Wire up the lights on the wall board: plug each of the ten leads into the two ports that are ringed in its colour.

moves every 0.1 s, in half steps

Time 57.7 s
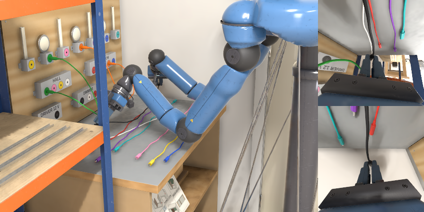C519 R497650785503571570400500505011e558649716 L439650647443571457560500420011e524650628

hold
L500498500
R500492500e500492498 L500490500e500492500
R500478500e500480498 L502478498e500478500
R502464498e500466498 L502464498e500466500
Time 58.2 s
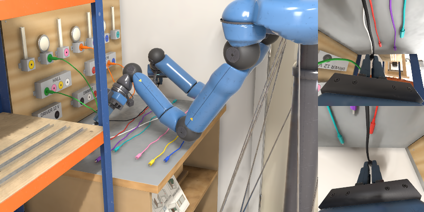C519 R497648785503571571400500505011e558647716 L439648647443571457560500420011e524648628

R502452498e498460500 L500454500e498458502
R500448500e496456501 L500448500e495456503
R500454500e498458500 L500454500e498458502
R500460500e502460498 L500460500e500460500
R500460500e500460498 L500458500e500458500
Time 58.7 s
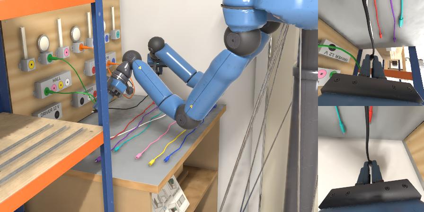C519 R497635785503571570400500505011e557635716 L439635647443571457560500420011e524636629

R500460500e502460498 L500458500e500460500
R502460500e502460498 L500460500e500460500
R502458500e500460498 L502460500e500460500
R500460500e500460498 L502460498e500460500
R500464500e502462498 L500464498e500460498
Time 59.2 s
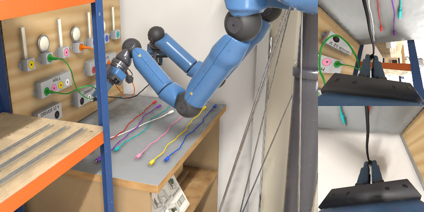C519 R497624785503571570400500505011e557624716 L439625647443571457560500420011e524625628

R500472498e507464497 L500472500e503462496
R500486498e505480497 L500486500e502478498
R500496500
hold
hold
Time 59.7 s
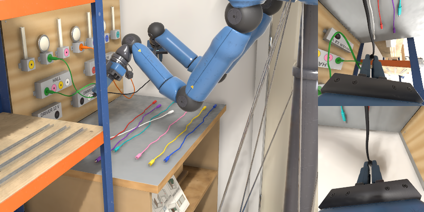C519 R497620785503571570400500505011e558619716 L439620647443571458560500420011e525620628

hold
hold
R496498481502492500500 L502500498500506500500
R486500458500484500500 L504506499500512500500
R477502434500476498500 L507512497500520500500
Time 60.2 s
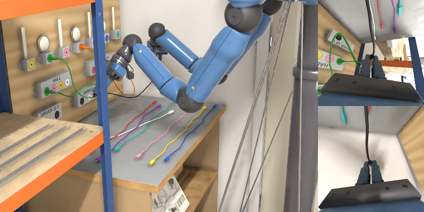C519 R495620781499571571400500499011e559621714 L439621647442571460557500418011e526621627

R469504412500468498500 L509516498500528500500
R465504401500464500500 L511520498500532500500
R465504399500462500500 L511522498500534500500
R465504399500462500500 L511522498500534502500
R465504399500462500500 L511520498499532506500
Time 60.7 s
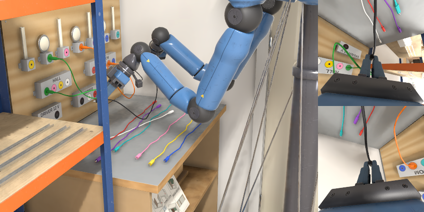C519 R486621754476570567406501466011e565625703 L442626646432570479529500404011e535628617

R465504399500462500500 L510520500498532510500
R465506399498462500500 L510520500498532512500
R463504399498462500500 L513518498500532512500
R463504399500462500500 L513518498500532512500
R466504397500462500500 L513520498500532512500
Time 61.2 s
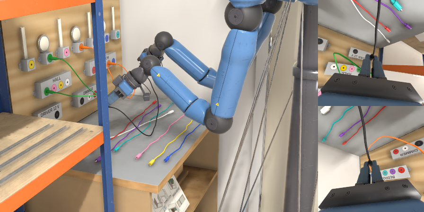C519 R476623726454570554425501434011e568627695 L445632646422562501499500400011e549633606

R466504397498462500500 L513520498502532513500
R466504397498462500500 L513518498502532513500
R465504399500462502500 L513518498502530511500
R470504406500466502500 L511518498504528511500
R474504419498470500500 L509514498504524509500
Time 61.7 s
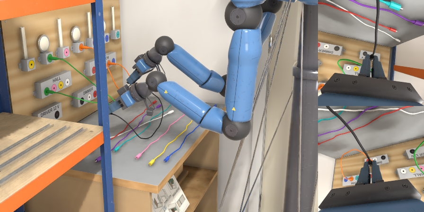C519 R467624697438570535452501412011e568627689 L448638646419553526470500405011e562635597

R482502445498480500500 L507510497503516507500
R491500472500488500500 L504504499501510504500
R496500491 L504502501
hold
hold
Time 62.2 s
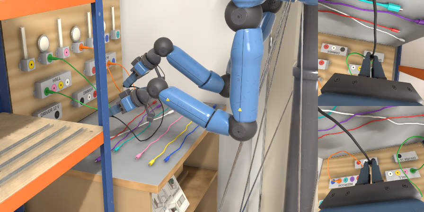C519 R464624689435571527462501408011e568627688 L449639645420550534461500408011e566635595

hold
hold
hold
hold
hold
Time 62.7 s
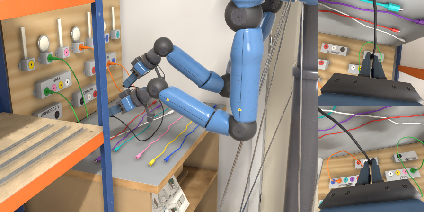C519 R464624690435571527462501408011e568627688 L449639645420550534462500408011e565635595

hold
hold
hold
hold
L482502507498500498500
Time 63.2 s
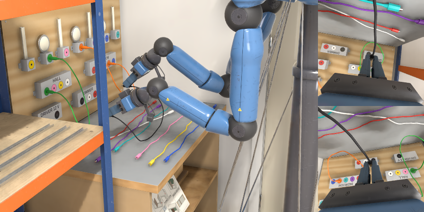C519 R464624690435571528462501408011e568627688 L449639645420550533462500408011e565635595

L464506515497500493500
L449510522496500491500
L440512525496500489500
L438510526496500489500
L438510526494500489500
